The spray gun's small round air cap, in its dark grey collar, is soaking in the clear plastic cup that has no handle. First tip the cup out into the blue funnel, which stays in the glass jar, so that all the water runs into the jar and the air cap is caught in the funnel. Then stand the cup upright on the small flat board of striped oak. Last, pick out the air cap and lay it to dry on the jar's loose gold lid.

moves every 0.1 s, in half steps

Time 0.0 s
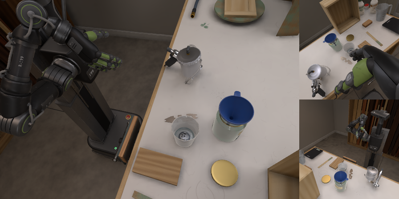C556 R459596366558558557536544418083t516498613i525600610m507602614r489602610l471598591e385612319

R500500503
Rt500499500i500501500
Rt500496499i500506498m500503499r500502499
Rt500490497i500509495m500508496r500506497l499503498
Rt500486494i500513492m500511493r500510495l498507495
Rt500487494i500510493m500512492r500510494l498510493
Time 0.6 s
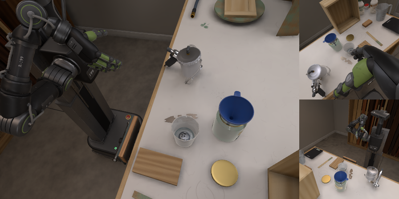C556 R458596366558558557536544418083t516489611i525609605m507609611r488607607l470599590e385612319

Rt500493496i500507495r500509493l497511491
Rr500506495
hold
Rl500502498
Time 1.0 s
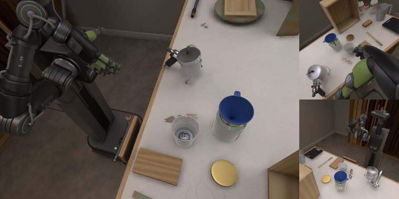C556 R458596366558558557536544418083t516483607i525615600m507617605r488616601l467610581e385612319

R503500503
R509500508500498500500
R522504513502492499500
R533510519503488497500
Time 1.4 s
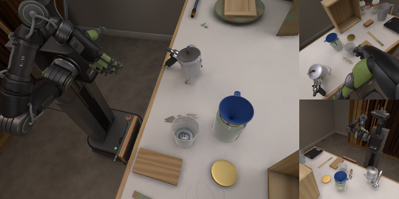C556 R460596367557558559539544419083t516483607i525615600m507617605r488617601l467611580e386612319

R544516526505484496500e501496502
R554520532506480495500e503494503
R563522536508478493500e507494502
R568528536509476492500e510496502
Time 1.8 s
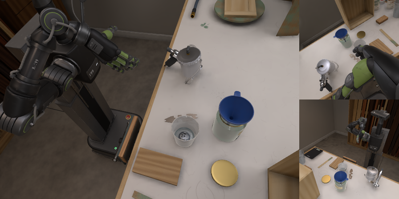C556 R471600373550554568550546427083t516483607i525615600m507617605r488617601l467611580e387610319

R574534536511474488500e511494504
R577538534511474485500e510496502
R576542530513478481500e510494502
R578546523514480480500e510494502
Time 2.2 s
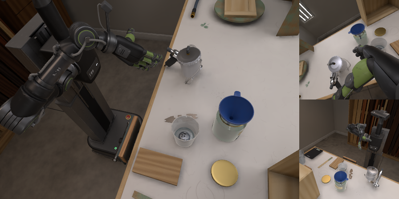C556 R487608381541543580567546442083t516483607i525615600m507617605r488617601l467611580e390609320

R574548512514484477500e510496502
R569550501512488474500e510496502
R562552489511494470500e507496502
R556554476509498468500e505494503
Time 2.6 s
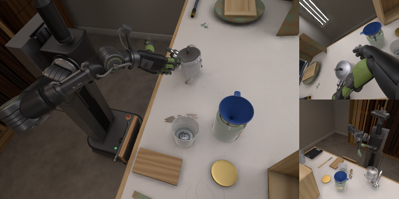C556 R501618381539529588580537453083t516483607i525615600m507617605r488617601l467611580e392608320

R545552464507502468500e505494503
R536548453504508468500e504494505
R527546445501512470500
R517544440499514472500e502492506
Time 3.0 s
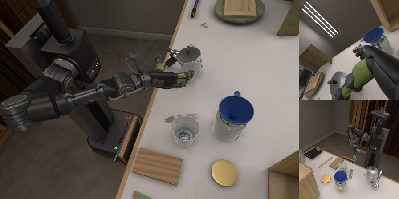C556 R510629372547516587585520451083t516483607i525615600m507617605r488617601l467611580e394607321

R510538438498514473500e503492503
R503534439495516476500e503492503
R497528444493516477500e501490504
R493522453494514481500e501494504
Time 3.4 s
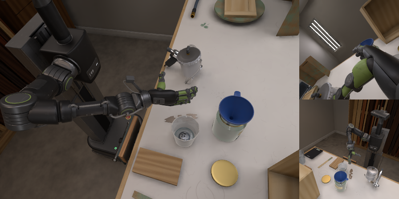C556 R511636359558509581581502442083t516483607i525615600m507617605r488617601l467611580e394606321

R492518460494512484500e500496503
R492512470494510490500e500496503
R494506481496508493500e498496501
R496502493e500498500
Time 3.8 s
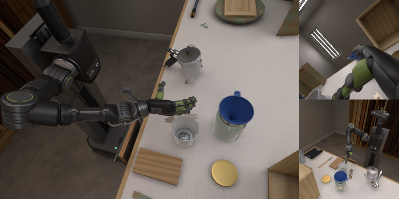C556 R509639351565506576576493436083t516483607i525615600m507617605r488617601l467611580e394605322

R499502498
hold
hold
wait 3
R500498506
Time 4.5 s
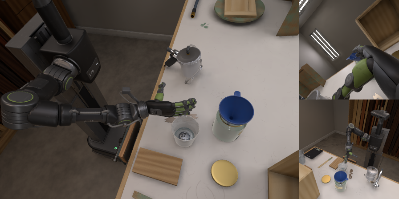C556 R509639351565506576576493435083t516483607i525615600m507617605r488617601l467611580e394605322

hold
hold
R498498504
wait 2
R497500497498504501500
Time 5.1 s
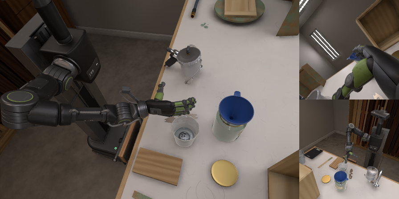C556 R509639351565506576576493435083t516483607i525615600m507617605r488617601l467611580e394605322

R492504488497510503500
R483512475498518507500
R477518462499528508500
R471524451499536511500
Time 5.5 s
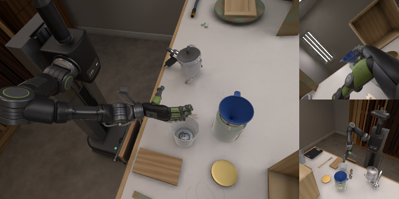C556 R506642345574510567567495426083t516483607i525615600m507617605r488617601l467611580e391601324

R470530447496540514500
R468536445496542514500
R471542448496542514500
R477544459498540513500
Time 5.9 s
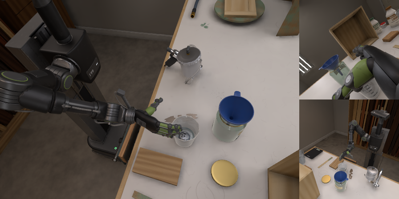C556 R501648334587517546547498412083t516483607i525616600m507617605r488617601l467611580e393592331

R482544468498536513500
R490536482498526510500
R495524494498516507500
R497512497
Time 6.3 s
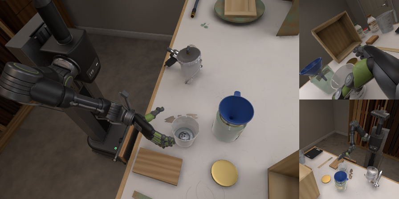C556 R498657328594526524525500403083t516483607i525616600m507617605r488617601l467611580e400590335

hold
hold
hold
R507506505t500502500i500497502m500498501r500498501l501498502
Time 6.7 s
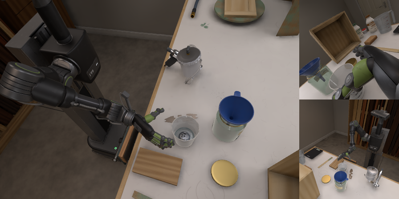C556 R498658327594526523524500403083t516483607i525616600m507617605r488617601l467611580e400590335

R514514504t500503501r500496503l501497503
R524526503t500513504i500493503m500496501
R532536504t500502501i500498501m500499500
R538544504t500510503i500496502m500498501
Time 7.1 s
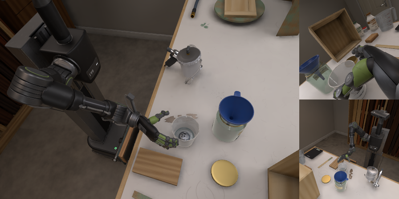C556 R502663328594526523524500403083t516490609i525610603m507614606r489613603l468608583e407594333

R538546504t500517503i500493503m500496502
R535544504t500521503i500491503m500495502
R532538504t500493497i500504498m500502499
R528534505t500483495i500507497m500502500
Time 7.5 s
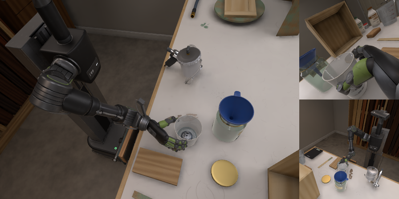C556 R510672328594526523524500403083t516503612i525605605m507611608r489613603l468608583e418602332

R522528504t500481494
R515518503t500492498
R510510502
hold
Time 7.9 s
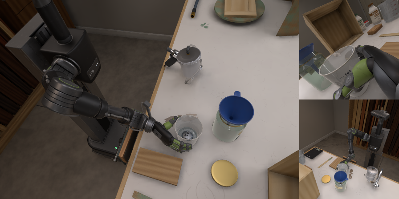C556 R514677328594526524524500403083t516486608i525612602m507613608r489613603l468608583e423606332

Ri500500501
hold
hold
Ri500499500
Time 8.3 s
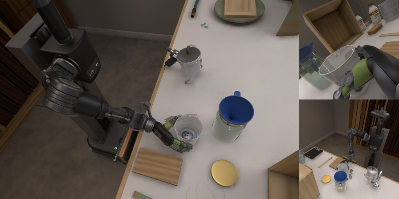C556 R514677328594526523524500403083t516486608i525612603m507613608r489613603l468608583e423606332

hold
hold
hold
hold
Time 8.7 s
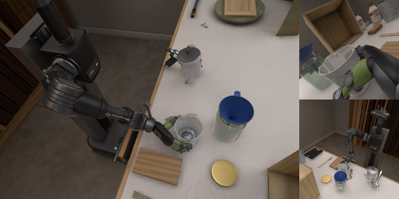C556 R514677328594526524524500403083t516486608i525611603m507613608r489613603l468608583e423606332

R500498503t500504501i500495503m500496503r500495503l501496504
R503498503
Ri500495503m500495503r500495503l501496503
Rt500504502i500496503m500495503r500496503l501496503
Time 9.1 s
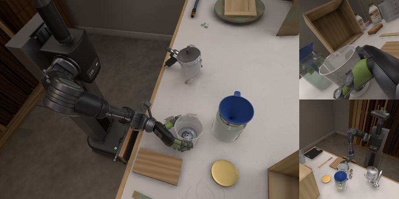C556 R515677328594526523524500403083t516490609i525607606m507609610r489608606l469604587e423606332

R500494503i500496503m500495503r500496503l501496503
R501486502t500504503i500500499m500495503r500493503l501496503
R501474502t500504502i500501499m500495502r500492503l501494504
R503462500498500501500t500504502i500501498m500494501l501495503
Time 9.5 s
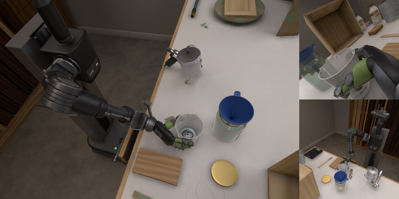C556 R515675328594526524524500403083t516493611i525605608m506603614r489601610l470598590e422605333

R507442496494500502500t501499499i500502498m500495500r500498501e480462517
R512428492491500505500m500495500r500495501l501497502e477452525
R519418489485498507500m500495500r500494500l501497502
R528412484481498511500m500494500
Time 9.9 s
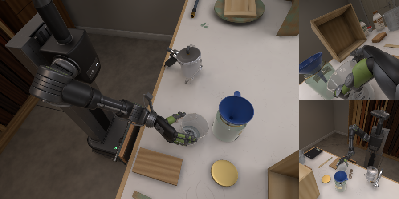C556 R518661326593531522525495403083t516492610i525604608m506597614r489594612l471594593e417595337

R536410477479498513500m500494500r500497500l500497502
R543412473478498514500m500495500r500495500l500496502
R549418468476498515500m500494500r500495500l500496502
R555424468476498515500m500494500r500496500
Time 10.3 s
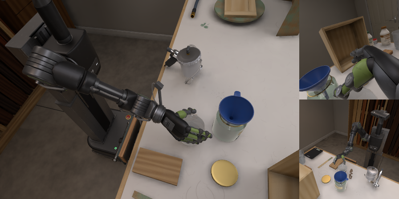C556 R527644320588543518528482406083t517492610i525604608m506590614r489589611l472589595e416587347

R563436472476498512500m500495500r500495500l500496501
R567448476476498512500m500495500r500495500l500496501
R563470485479498513500m500495500r500495500
R556484494482498510500m500495500r500495500l500501500
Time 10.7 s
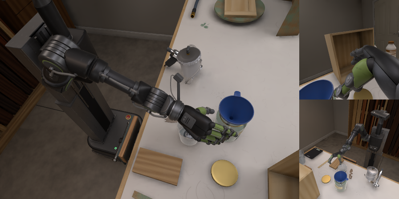C556 R538633315584553513532471410083t517492610i525604608m506584614r489584611l472584597e426589356

R539498503488500508500m500495500r500495500
R524504506491500505500m500495500r500495500l501500500
Rm500495500r500495500l500497501
R500500503m500495500r500495500l500497501
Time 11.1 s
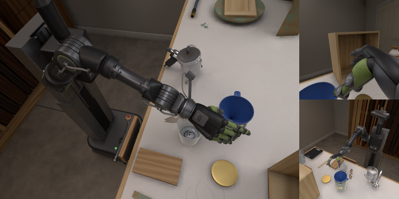C556 R546633315581558509535466413082t517492610i525604608m506577614r489577611l472584597e432592360

Rm500495500r500495500l500497501
Ri500502498m500495500r500495500l500496501
Ri500502498m500495500r500495500l500496501
Ri500502498m500495500r500495500l500496501
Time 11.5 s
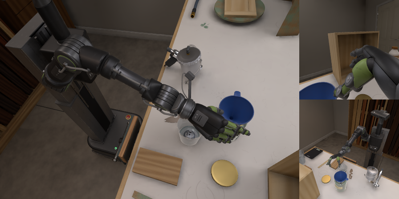C556 R546633315581558509534466413079t517492610i525604608m506571614r489571611l472580598e432592361

Ri500503498m500495500r500495500l500497501
Rm500495500r500495500l500496501
Rm500495500r500495500l500496501
Ri501503498m500495500r500494500l500496501
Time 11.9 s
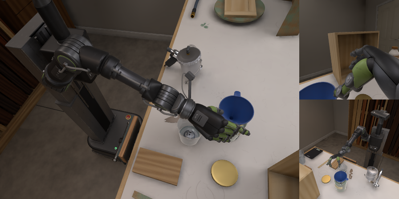C556 R546633315581558509534466413076t517492610i524603608m506565614r489565611l472575599e432592361

Ri501503498m500495500r500494500l500496500
Ri501503498m500495500r500494500l501495500
Ri500503498m500495500r500494500l500494500
Ri500503498m500495500l500494500
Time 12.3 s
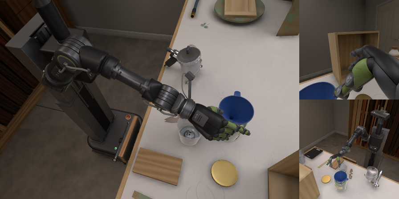C556 R546633315581558509534466413073t516492610i525603608m506559615r489558612l473566599e432592361

Rt500506501i500495502m500499499r500509500l499510499
Rt500501500i500497501m500500499r500516500l499509500
Rt500504502i500494502m500498500r500497499l500495500
Ri500495501r500493499l500495500
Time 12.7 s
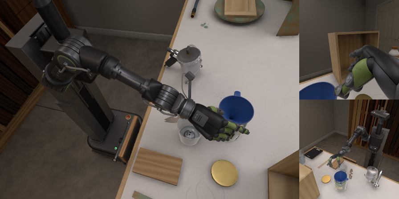C556 R546633315581558509534466413066t517494611i525597611m506557614r489566612l472569600e432592360

Rt500503502i500495501r500492499l500495500
Rt500503502i500494502r500495500l500495500
Rt500504501i500494501l500495500
Rt500506501i500495501l500495499
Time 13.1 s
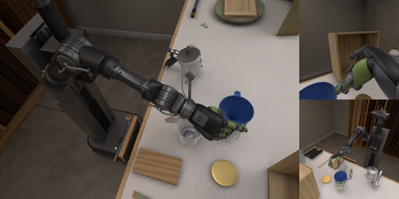C556 R546633315581558509534466413057t517498613i525588613m506554614r489556612l472560599e432592360

Ri500498500l500496499
Rt499504500i500498500
Ri500495501
Ri500494500
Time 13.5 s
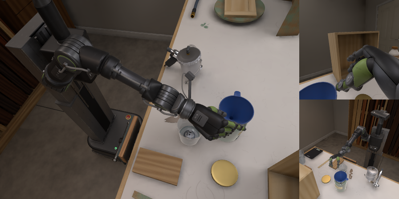C556 R546633315581558509534466413048t516504614i524582614m506554614r489555612l473553598e432592360

Rt500502499i501495500
Rt500502500i500498500
Rt500505500
Rt500510500
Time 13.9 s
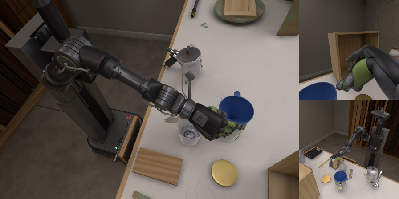C556 R546633315581558509534466413043t516506614i525578614m506554614r489555612l473553598e432592360

Rt500514500
Rt500516500i500499500
Rt500515500
Rt500511500
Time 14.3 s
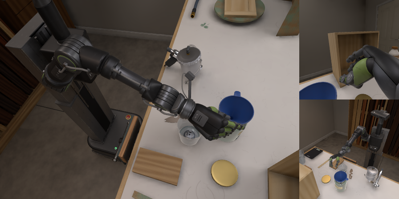C556 R546633315581558509534466413026t516524614i524577614m506554614r489555612l473554598e432592360

Rt500509500
Rt500508500
Rt500508500
Rt500507500
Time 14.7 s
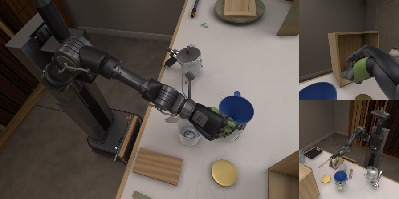C556 R546633315581558509534466413017t516533614i524577614m506554614r489555612l473554598e432592360

Rt500507500
Rt500507500i500504500
Rt500507499
Rt500506499
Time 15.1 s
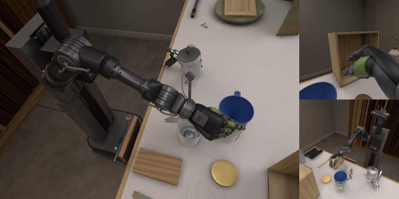C556 R546633315581558509534466413010t516542614i525580614m506554614r489555612l472555598e432592360

Rt501509497i500497500m500498499r500508500l500509501
Rt500502500i501500500m501500500r500505500l500505501
Rt500501500i500496500r500499500l500501500
Rm500499500l500497500
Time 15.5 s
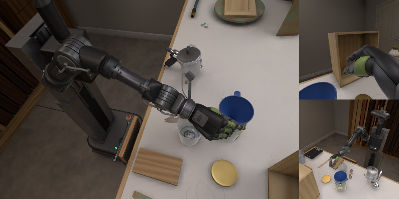C556 R546633315581558509534466413007t516544613i525579614m507555615r489559612l472559599e432592360

Ri500498500
Ri500498500l500499500
hold
hold
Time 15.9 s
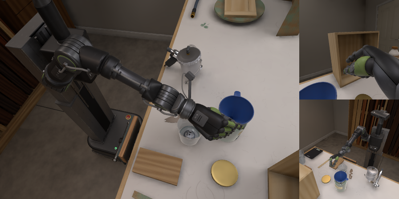C556 R546633315581558509534466413005t516544613i525576614m507555615r489555612l472556599e432592360

Ri500499500
R495500504t500493501i500490500m500510500r500510500l500510501
R487502506503502497500t500486500i500496500m500514500r500514500l500513501
R471508509506502495500t500479500i500504500m500522501r500518500l500518500
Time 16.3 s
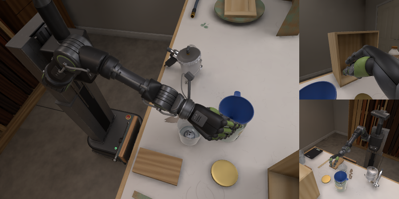C556 R545634315581557509534466412011t516539614i525570614m507562615r489562612l472564600e431592360

R448516513510502494500t500479500i500513500m500520500r500516500l500517498
R428526518513502491500t500478500i500516499m500519499r500519500l500517497
R412536523518502487500t500480500i500517498m500516500r500521500l499516495
R404544527521500487500t500481500i500516497m500518500r500521499l499516494e430482450
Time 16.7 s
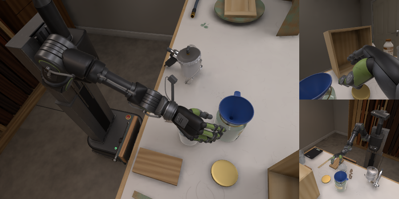C556 R534638317585552512530471409051t516517614i525584613m507584615r489582612l472581598e420586353

R401550530522500486500t500481498i500515495m500519498r500515497l498516493
R403554529522502486500t500482495i500515494m500515496r500513495l497517490
R407560527524502488500t500481493i500516491m500517491r500515492l497515490
R413564528524502488500t500486494i500515490m500511493r500517490l498510492
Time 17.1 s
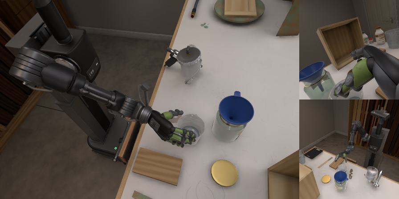C556 R511650323590540518526485405083t516491610i525605608m507608611r489604609l470602588e407586342

R420570524521502487500i500510493m500510494r500513491
R433568521519502489500l499503497
R451562516518500490500
R465550512512500492500i500501499
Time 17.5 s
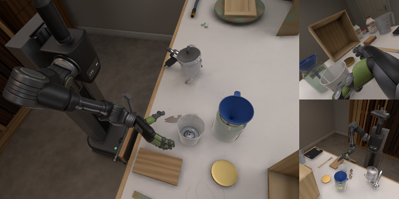C556 R497664327593529522524496403083t516484607i525615601m507617605r489616601l469606585e403594331

R480534507507500496500
R488520505503500497500
R495506504502500499500l499503497
hold
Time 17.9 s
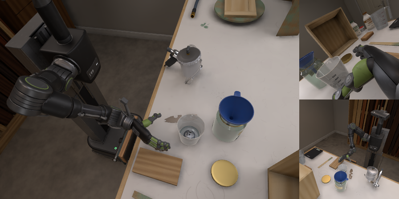C556 R494669328594526523524499403083t516484607i525616600m507617605r489617600l468606585e404598328

hold
hold
R510502502t500503501i500496503m500496503r500496503l500501499
R521506503t500506502i500497501m500498501
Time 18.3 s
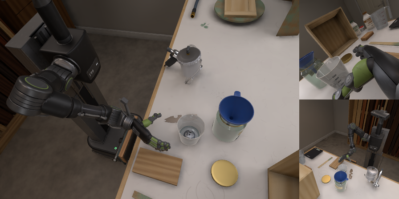C556 R494669328594526523524499403083t516484607i525615600m507617605r489617600l468607584e404598328

R537512503t500502500i500498501m500497501r500499501
R551516504t500504501i500498501r500499501
R559520504t500511503i500495503m500497502l500501499
R559520504t500499499i500501500m500501500
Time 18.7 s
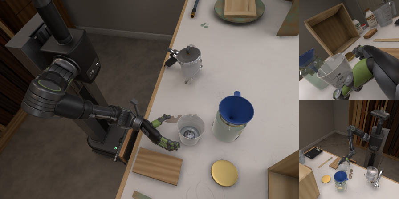C556 R504673329594526523524499403083t516491609i525611603m507613607r489614603l469607584e413603328

R558518503t500505501i500499501m500498501
R554516504t500494498i500501500m499500500
R545514503
R536510505m500501500
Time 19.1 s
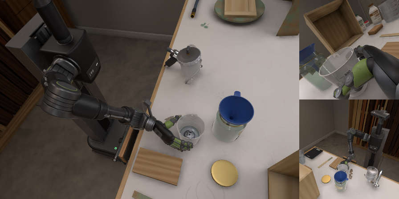C556 R516677329594526523524499403083t516489608i525611603m506613608r489613603l469606584e422608330

R524506503
R515502503
R507500502
hold
